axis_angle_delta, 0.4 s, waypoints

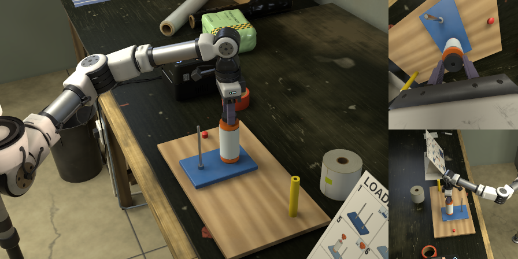R 795 236 194, 0 0 -100, -4 100 0, 43. Camera 605 -952 995, 6 82 -57, 99 -11 -6

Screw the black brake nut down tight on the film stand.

position: 0.0 0.0 0.0; rotation: 0.06 0.07 1.00 5.6; gripper: 5.2
